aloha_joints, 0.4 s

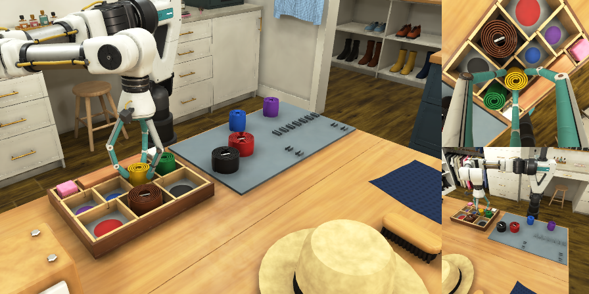R joints 102 93 -93 112 -94 98 19, 370 -478 56, -1 -10 -99, -100 2 1, 47, tips 0 -30 199, 27 14 199, -25 15 198. Torso joints 333. Base. Camera 937 -999 543, -47 73 -49, 84 54 -1
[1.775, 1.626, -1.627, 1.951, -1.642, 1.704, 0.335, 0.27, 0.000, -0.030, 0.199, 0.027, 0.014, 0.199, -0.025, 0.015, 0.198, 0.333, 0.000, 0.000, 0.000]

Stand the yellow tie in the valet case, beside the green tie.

[1.771, 1.627, -1.629, 1.951, -1.644, 1.697, 0.333, 0.28, 0.000, -0.031, 0.199, 0.027, 0.015, 0.199, -0.026, 0.016, 0.198, 0.333, 0.000, 0.000, 0.000]
